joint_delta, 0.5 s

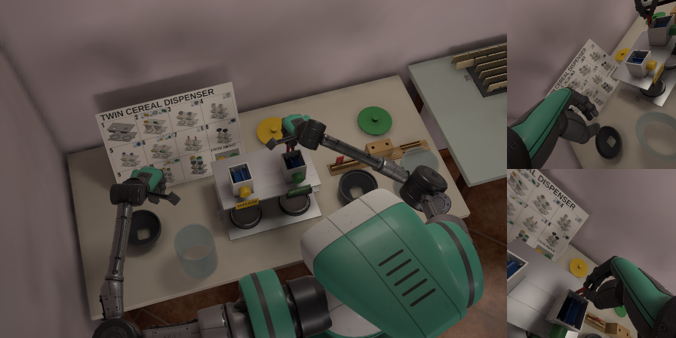R joints 62 19 -54 98 27 -94 53, 553 -23 1023, 3 0 -100, 100 1 3, 0, tips 15 40 124, 24 54 125, 6 53 125, -10 43 56, -22 42 51. L joints 39 88 -28 109 94 -61 -6, 468 374 1066, 0 1 -100, -91 42 0, 11, tips 15 -34 124, 24 -60 126, 6 -60 125, -10 -40 66, -21 -39 59. Torso joints 301. Base. Camera -319 304 2464, 49 -12 -86, -27 -96 -2

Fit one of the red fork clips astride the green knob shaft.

R488504491503485513505500t504523489i497488495m499488494r500500500l500500500 L500498500499499499500501t500500500i500500500m500500500r500500500l500500500 B500500500
